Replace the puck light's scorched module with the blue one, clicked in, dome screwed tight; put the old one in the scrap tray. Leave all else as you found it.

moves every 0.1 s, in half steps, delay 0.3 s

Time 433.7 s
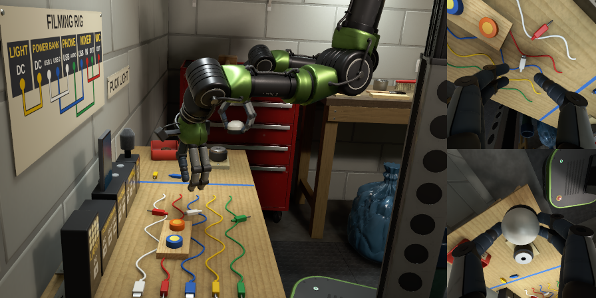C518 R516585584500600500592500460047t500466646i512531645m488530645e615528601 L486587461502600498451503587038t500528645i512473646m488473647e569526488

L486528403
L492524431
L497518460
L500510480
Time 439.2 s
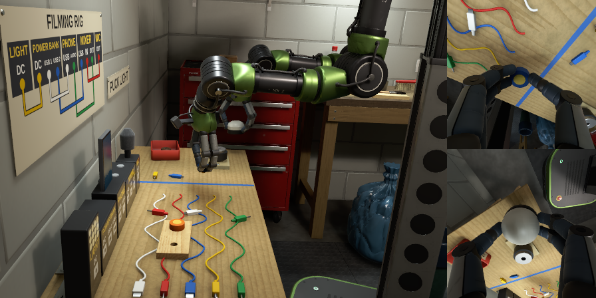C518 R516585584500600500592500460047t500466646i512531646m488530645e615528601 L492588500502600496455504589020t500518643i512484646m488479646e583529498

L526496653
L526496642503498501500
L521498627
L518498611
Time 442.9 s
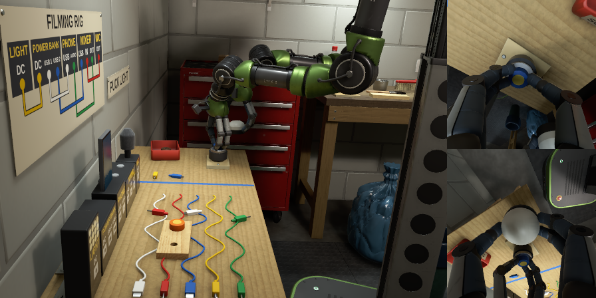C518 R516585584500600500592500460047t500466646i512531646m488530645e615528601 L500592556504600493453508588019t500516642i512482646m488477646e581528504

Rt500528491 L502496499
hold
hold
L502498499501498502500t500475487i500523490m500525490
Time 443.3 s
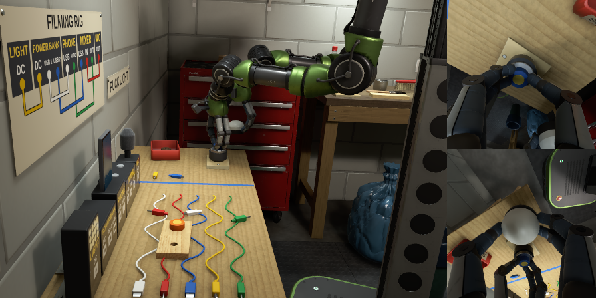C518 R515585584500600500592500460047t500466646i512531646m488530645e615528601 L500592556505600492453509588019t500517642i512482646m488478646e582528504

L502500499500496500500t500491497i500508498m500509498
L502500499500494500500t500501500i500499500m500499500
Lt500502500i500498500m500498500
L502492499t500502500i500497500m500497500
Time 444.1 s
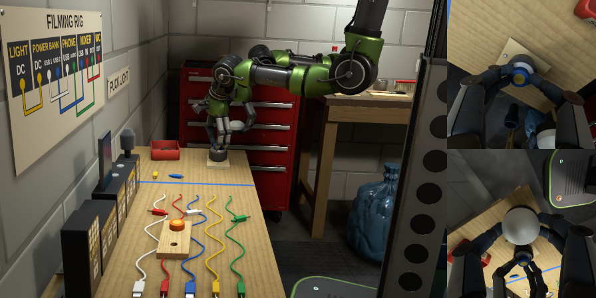C518 R516585584500600500592500460047t500467645i512532646m488530645e615528601 L500591556505600493451509586026t500520643i512479647m488475647e582528504

R488500470501482502500 L522478404503504501500i500488500
R474500444500466500500 L527486377503502503500t500504500
R463500420500454500500 L528490366504500505500
R454498405500444500500 L530492360504500505500
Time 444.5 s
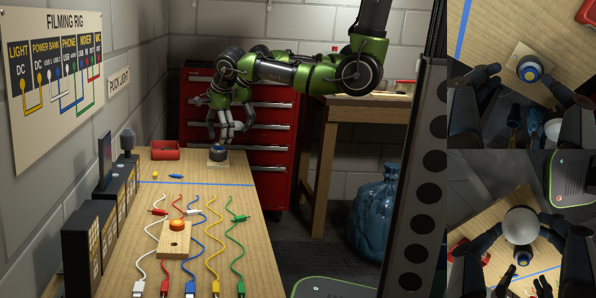C518 R515585583500600500593500462047t500467645i512532646m488530645e615528600 L502585549504600494452508588065t500542645i512459647m488459647e585529502

R452498401500440500500 L529494361503500503500
R454500405498442501500 L529494363503500503500
R459506415498448501500 L528492370503500503500
R470518439498464501500 L526494393503500503500
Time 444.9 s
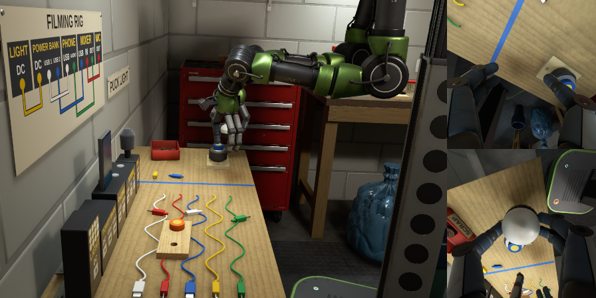C518 R509585570500600501599500489047t500467645i512532646m488530645e609527598 L506583526502600497453503588070t500544645i512457647m488457647e597528498

R483530464498478501500 L519496421
R495534485498490501500 L512498455
R500534496 L506500480
R500524500
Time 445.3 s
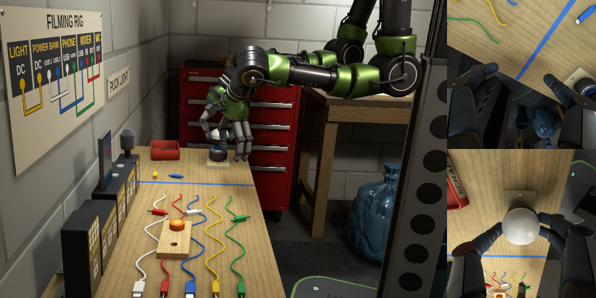C518 R502586556500600501599500517047t500467645i512532646m488530645e599524593 L511582506500600500453500588070t500544645i512457647m488457647e605527501

R501516502501506502500
R503510501500536500500
R502506499500572500500
R502506499500600500500
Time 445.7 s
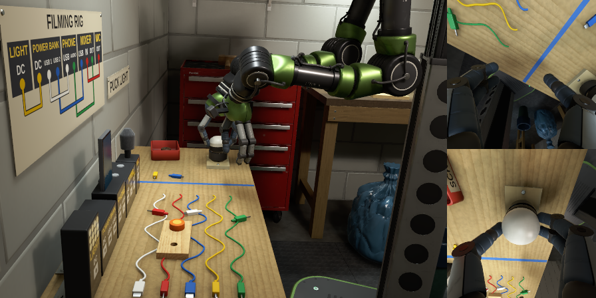C518 R501591555500600500598500520047t500467645i512532646m488531645e598524592 L512582501500600500453500588070t500544645i512457647m488457647e605527502

R502506499500612500500
R502506499500614500500
R500506500500614500500
R500506500500614500500
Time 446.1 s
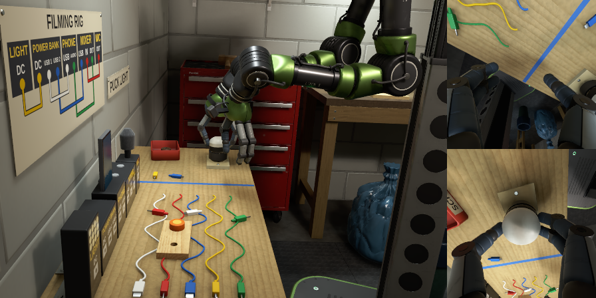C518 R501591555500600500598500479047t500467645i512532646m488531645e596523589 L512582501500600500453500588070t500544645i512457647m488457647e605527502

R500506500500610500500
R500506500502578499500
R502506499502542499500
hold
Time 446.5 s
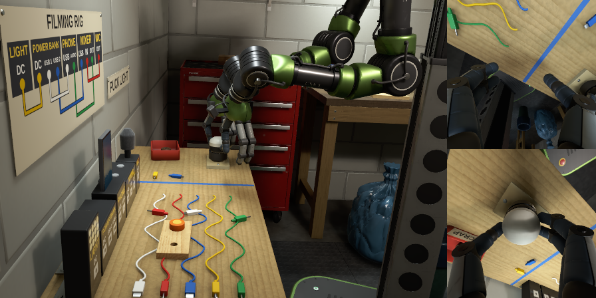C518 R501591555500600499565500424047t500467645i512532646m488531645e588518583 L512582501500600500453500588070t500544645i512457647m488457647e605527502

hold
hold
R503502501500500500500
hold
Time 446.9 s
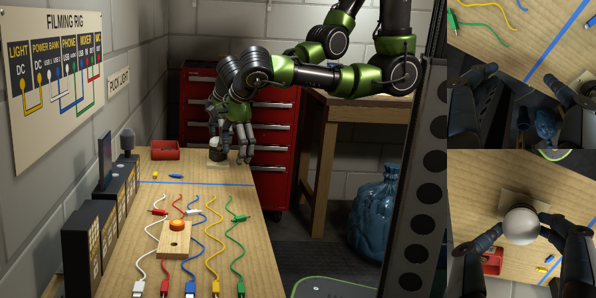C518 R501591555500600501543501410047t500467645i512532646m488531645e582514579 L512582501500600500453500588070t500544645i512457647m488457647e605527502

hold
hold
hold
hold
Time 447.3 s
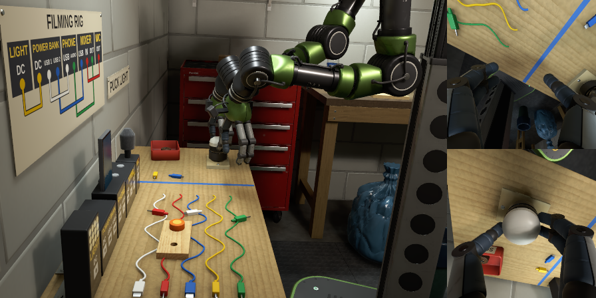C518 R501591555500600501543501410047t500467645i512532646m488531645e582514579 L512582501500600500453500588070t500544645i512457647m488457647e605527502

hold
hold
hold
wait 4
R502504499t500515497i500488498m500488498
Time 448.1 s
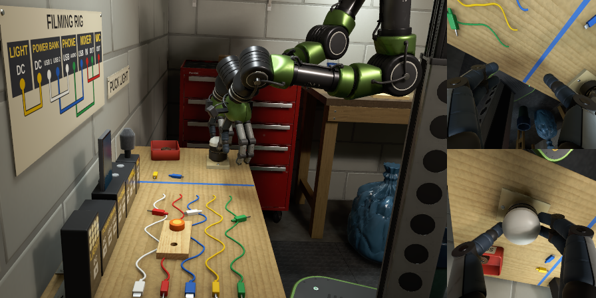C518 R501591555500600501543501410047t500467645i512532646m488531645e582514579 L512582501500600500453500588070t500544645i512457647m488457647e605527502

R501506497497498499500t500501500i500499500m500499500
R499506498497496499500t500498500i500501500m500501500
R500506500497486499500t500497500i500502499m500502499
R499506503494448496500t500497500i500503499m500503499
R500504504490402493500t500495500i500505500m500506500
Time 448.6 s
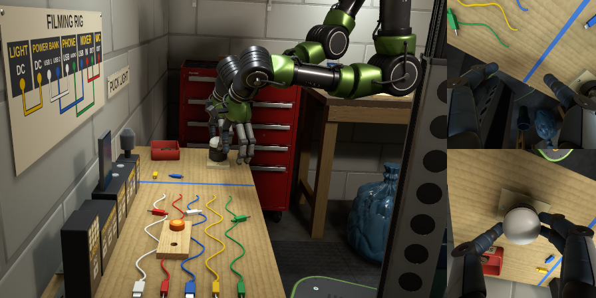C518 R501592555500600501543501410050t500466645i512533647m488532646e582514579 L512582501500600500453500588070t500544645i512457647m488457647e605527502

R500502504489370490500t500495501i500505501m500507501
R500498504491358489500m500505501
R498498501494360487500
R496498500497366488500
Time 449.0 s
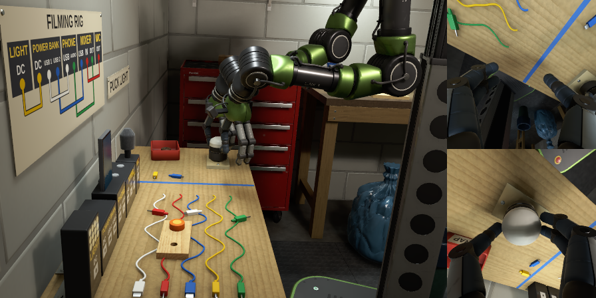C518 R501592555504600498572496431058t500462645i512537646m488536646e585517582 L511582501500600500453500588070t500544645i512457647m488457647e605527502

R496500500499400494500
R496500500499444498500
hold
hold
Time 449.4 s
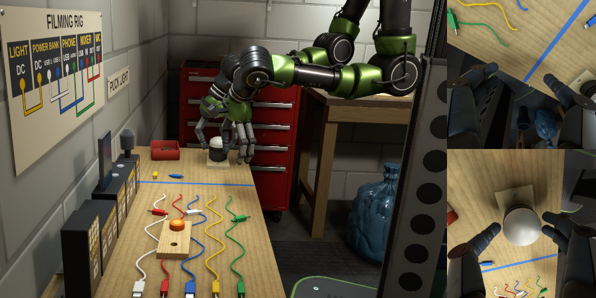C518 R501592555513599501599487504064t500458646i512540647m488540646e589520588 L512582501500600500453500588070t500544645i512457647m488457647e605527502

hold
hold
hold
R503502501500502500500t500502500i500497500m500498500
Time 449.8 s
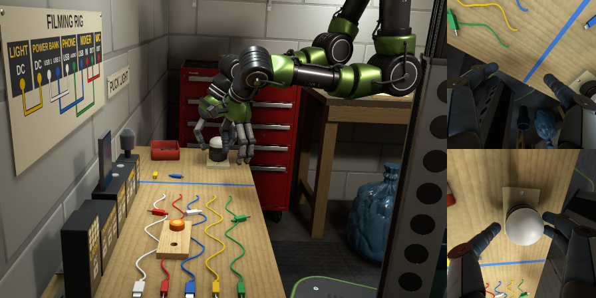C518 R500592555513599503597486519064t500458646i512540647m488540646e589520589 L512582501500600500453500588070t500544645i512457647m488457647e605527502

R504500500500504500500t500505500i500495500m500495500
R504500500500506500500
R503500501500506500500t500505500i500495500m500495500
R503502503500506500500t500505500i500495500m500495500
R501502502500508500500t500505500i500495500m500495500
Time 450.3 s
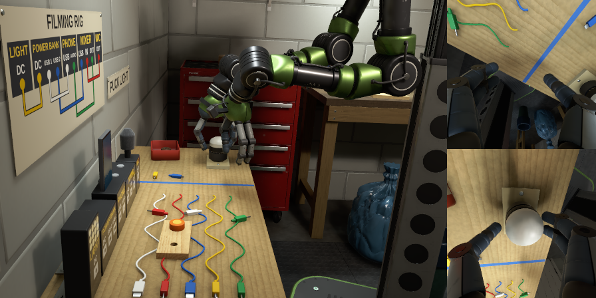C518 R500592555513599503597486518061t500460646i512538647m488538646e589520589 L512582501500600500453500588070t500544645i512457647m488457647e605527502

R501502502500516500500t500505500i500500499m500501500
R501502502500530500500t500506499i500496499m500496500
R503502503500566500500t500516495i500487497m500487497
R504502505500604500500t500525492i500478495m500478495
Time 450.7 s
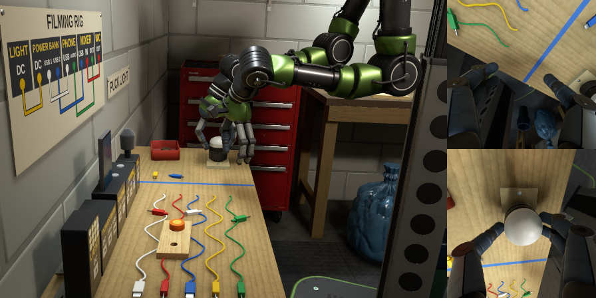C518 R501592555514599502598486515052t500465646i512534647m488534647e589520589 L512582501500600500453500588070t500544645i512457647m488457647e605527502

R504502505500632500500t500527490i500477494m500477494
R504500505501646502500t500528491
R505500502501650502500
R505500502501652502500
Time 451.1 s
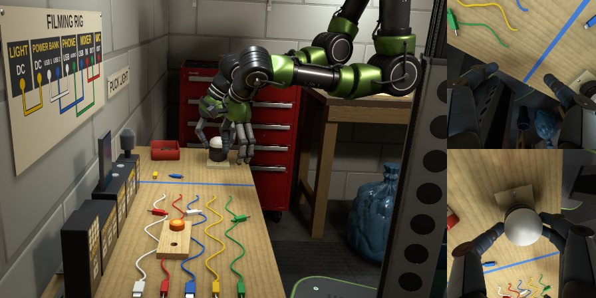C518 R501592555514599497597485482049t500467645i512533646m488533646e588519587 L511582501500600500453500588070t500544645i512457647m488457647e605527502

R504500500500652500500
R506500499502650499500
R505500497501650497500
R505500497501650497500
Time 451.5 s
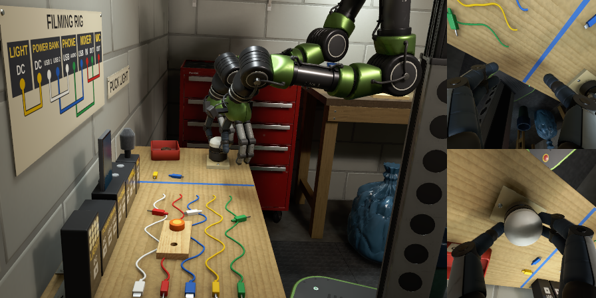C518 R501592556507599487550485415048t500467645i512532646m488533646e583516583 L512582501500600500453500588070t500544645i512457647m488457647e605527502

R505500496499652498500
R503500497499652498500
R502500495499652498500
R502500495499652498500
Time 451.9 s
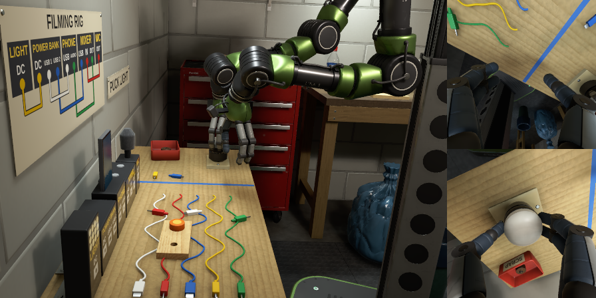C518 R502592556494599487466485407048t500467645i512532646m488533646e574510581 L512582501500600500453500588070t500544645i512457647m488457647e605527502

R500500496499650498500
R499500494497650499500
R497500495498652501500
R497500495496652502500
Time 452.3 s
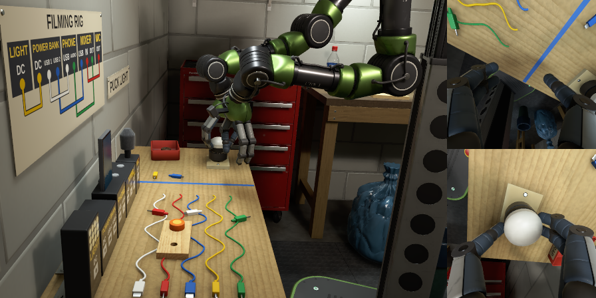C518 R502592556486599496406486468048t500467645i512532646m488533646e569506582 L512582501500600500453500588070t500544645i512457647m488457647e605527502

R497500497496652502500
R495500498496652502500
R495502498496652502500
R496502500496652502500
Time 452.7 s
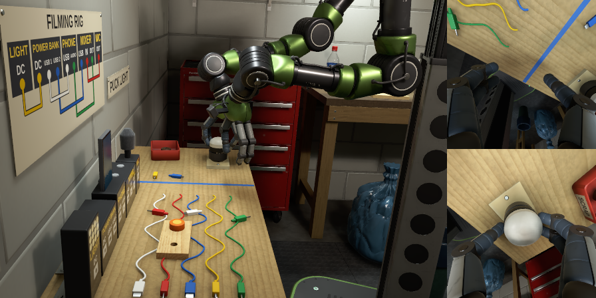C518 R502592555488599509416485552048t500467645i512532646m488533646e572510586 L512582501500600500453500588070t500544645i512457647m488457647e605527502

R496502502497652503500
R496502502499652503500
R497502503499648503500
R497502503499642503500
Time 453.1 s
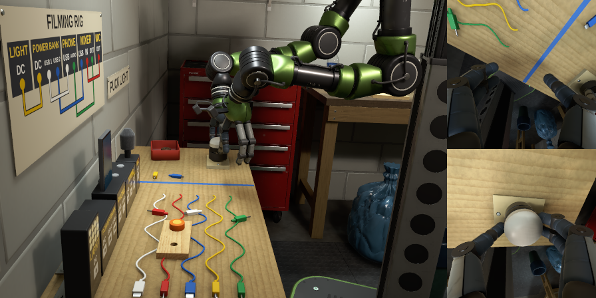C518 R502592555499599515488485598048t500467645i512532646m488533646e580516589 L512582501500600500453500588070t500544645i512457647m488457647e605527502

R499500503497606503500
R498500501499562503500
R500500500
R500500500501506502500
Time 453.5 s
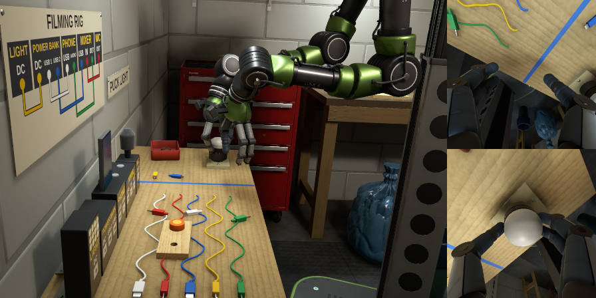C518 R501593555511599511568485572048t500467645i512532646m488533646e587519590 L511582501500600500453500588070t500544645i512457647m488457647e605527502

hold
hold
R500500500501498502500t500518496i500486498m500485497
R501500502500496500500t500504500i500497500m500496500
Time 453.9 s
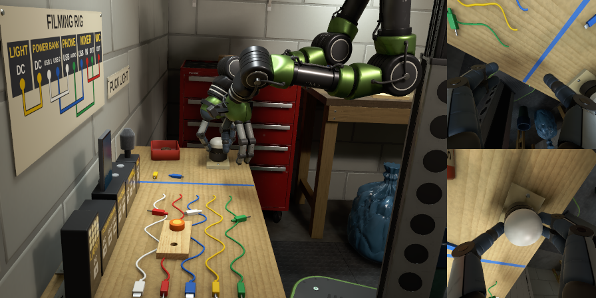C518 R501593555512599507585486551048t500467645i512532646m488533646e589520590 L512582501500600500453500588070t500544645i512457647m488457647e605527502

R503500501500494500500t500499500i500501500m500501500
R503502501498486501500t500498500i500502500m500502500
R502502499500450500500t500497500i500503500m500503500
R504502498500410500500t500495500i500505500m500505500
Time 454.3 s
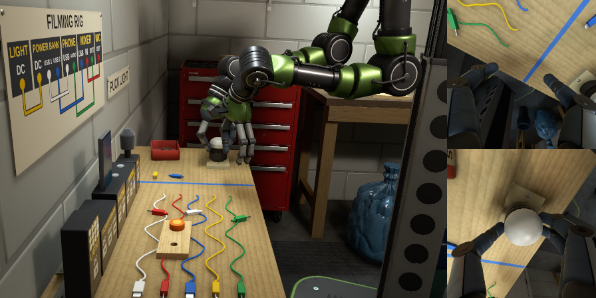C518 R501592555512599508584486553050t500466645i512533647m488534647e589520590 L512582501500600500453500588070t500544645i512457647m488457647e605527502

R505500497500378500500t500494500i500505500m500505500
R506502499498364501500
R504500498498358501500i500502500m500502500
R504500498498358501500t500499500
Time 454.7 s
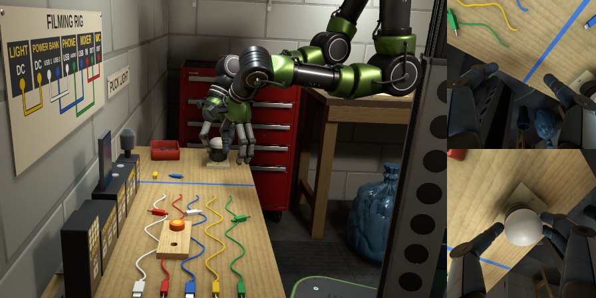C518 R501593555509599512562485577058t500462645i512537647m488537647e587519590 L512582501500600500453500588070t500544645i512457647m488457647e605527502

R504500500498358501500
R505500502499358498500
R505500502499356498500
R503500503499356498500
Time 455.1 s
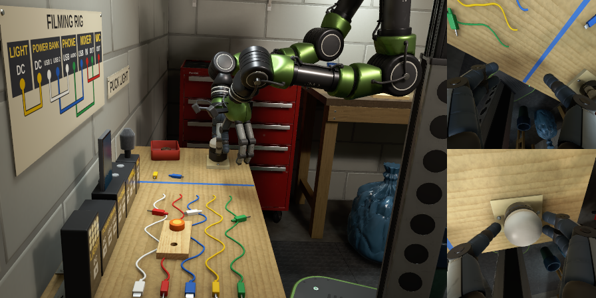C518 R501593555497599515485485598064t500459645i512540647m488540647e582516589 L512582501500600500453500588070t500544645i512457647m488457647e605527502

R503500503500358500500
R503500503500358500500
R503500503502358499500
R504500505501358497500
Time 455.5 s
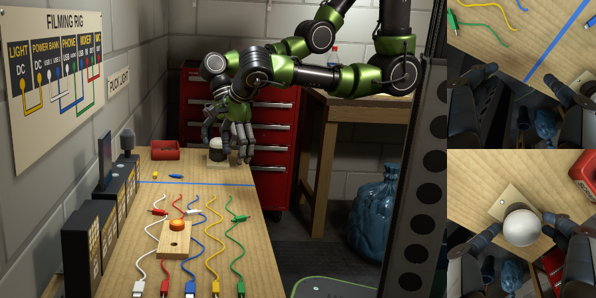C518 R502593555488599508417485554064t500459645i512540647m488540647e573511587 L512582501500600500453500588070t500544645i512457647m488457647e605527502

R502500504501358497500
R503502503502358499500
R501500502502358499500
R501500502502358499500
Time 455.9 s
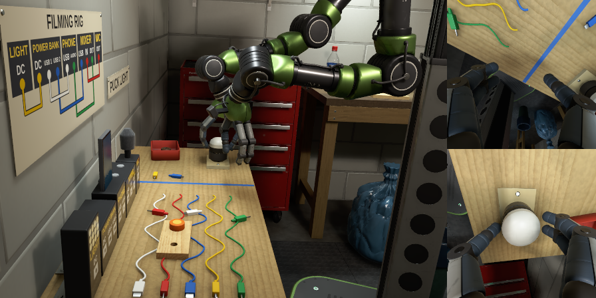C518 R501592555486599496405485474064t500459645i512540647m488540647e569506582 L512582501500600500453500588070t500544645i512457647m488457647e605527502

R500500504502358499500
R499500503500358500500
R499502503501358502500
R498502501501358502500
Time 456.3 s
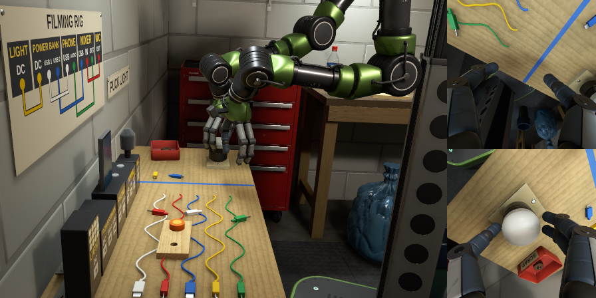C518 R501592555494599487455486412064t500459645i512540647m488540647e572508580 L512582501500600500453500588070t500544645i512457647m488457647e605527502

R500502500501358502500
R500500500501356502500
R500500500501356502500
R500500500501358502500
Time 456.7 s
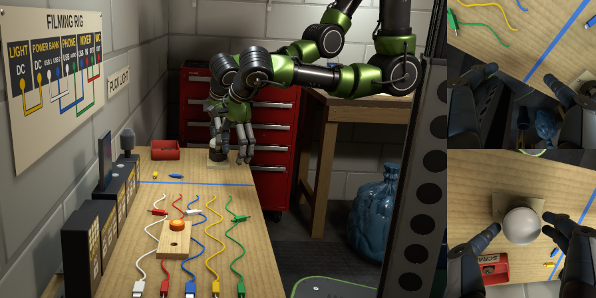C518 R501592555504599486526485405064t500459645i512540647m488540647e579513582 L512582501500600500453500588070t500544645i512457647m488457647e605527502

R500502500501360502500
R500502500501366502500
R500502500500400504500
R500500500500444504500
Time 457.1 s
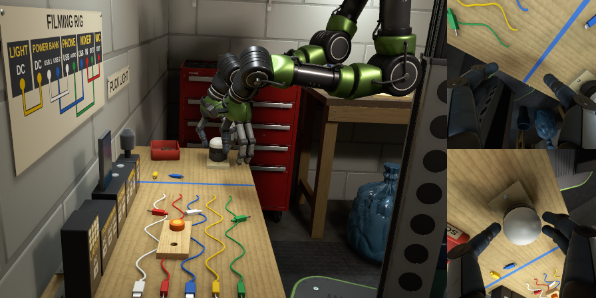C518 R501592555514599495593485466064t500459645i512540647m488540647e586518586 L512582501500600500453500588070t500544645i512457647m488457647e605527502

hold
hold
hold
hold
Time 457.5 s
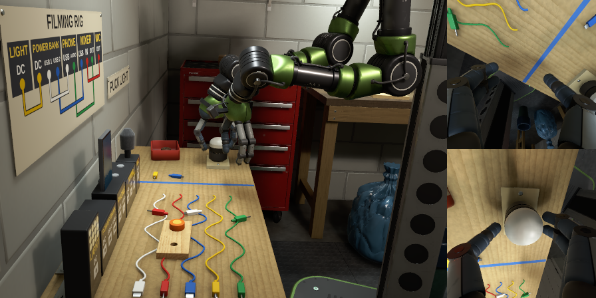C518 R501592555513599503597486519064t500459645i512540647m488540647e589520589 L512582501500600500453500588070t500544645i512457647m488457647e605527502

hold
hold
R503500501
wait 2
R503500501499502498500t500503500i500497500m500497500
R503502501499504498500t500505500i500495500m500495500
R501502502500506500500
R503502501500506500500t500505500i500495500m500495500
R503500501500506500500t500505500i500495500m500495500
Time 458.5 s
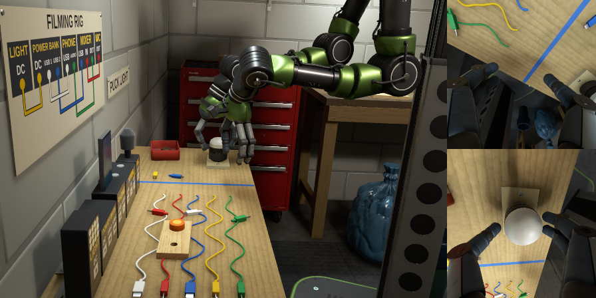C518 R501592555513599503597486519064t500459645i512540647m488540647e589520589 L512582501500600500453500588070t500544645i512457647m488457647e605527502

R503500501500508500500t500505500i500495500m500495500
R501500502500516500500t500500501i500501500m500495500
R501500502500530500500t500509499i500493499m500493499
R502502504500568500500t500520495i500485497m500485497
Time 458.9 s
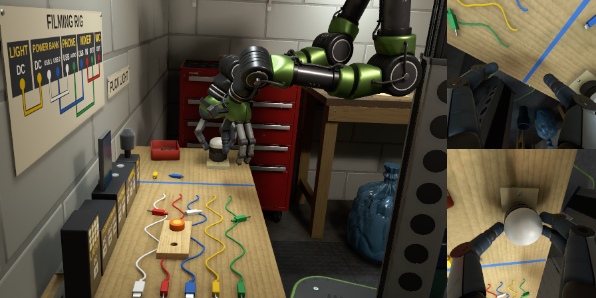C518 R501592555514599502598486516053t500465645i512535647m488534647e589520589 L512582501500600500453500588070t500544645i512457647m488457647e605527502

R504502505500606500500t500528490i500477494m500479494
R504502505500632500500
R504502505501642502500t500528490i500477494m500478494
R506500504501646502500t500528491i500478494
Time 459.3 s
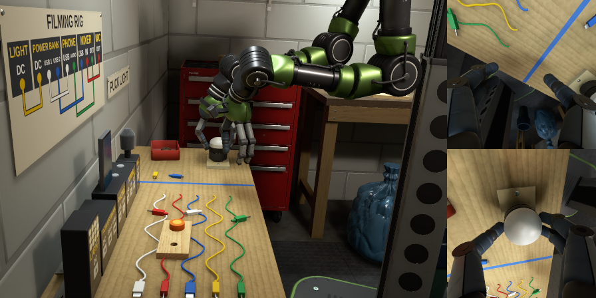C518 R501592555514599500599486499050t500466646i512533647m488533647e589520588 L512582501500600500453500588070t500544645i512457647m488457647e605527502

R506500504503646501500
R508500503502648499500
R507500501501646497500
R508500498499646498500
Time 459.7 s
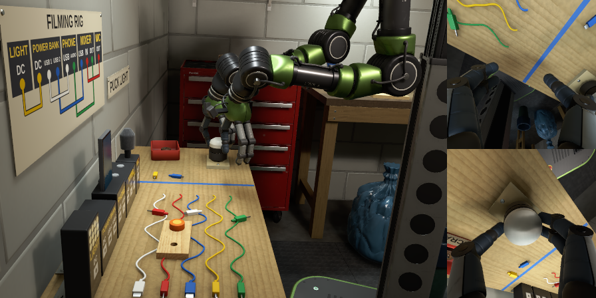C518 R501593556509599489568486428048t500467645i512533646m488532646e585517584 L511582501500600500453500588070t500544645i512457647m488457647e605527502

R508500498499646498500
R507500497499646498500
R507500497499646498500
R506500495499646498500
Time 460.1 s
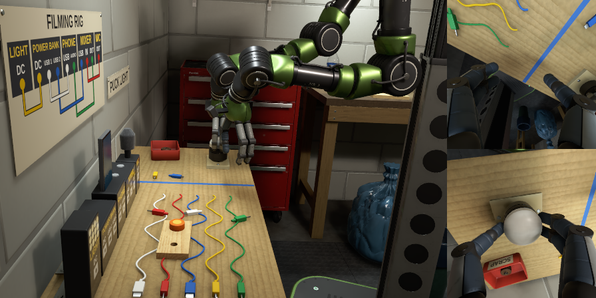C518 R501593556498599486490485402048t500467645i512532646m488531646e576511581 L512582501500600500453500588070t500544645i512457647m488457647e605527502

R504500494499646498500
R504500494497646499500
R501500493497646499500
R499502494496648500500
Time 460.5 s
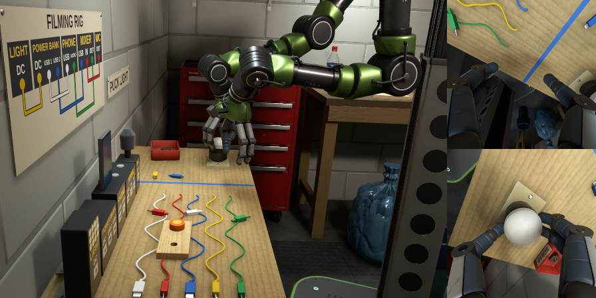C518 R502593556487599492419485444048t500467645i512532646m488532646e570507581 L512582501500600500453500588070t500544645i512457647m488457647e605527502

R499502494496648500500
R497500495496648502500
R497500495496646502500
R496502495496646502500
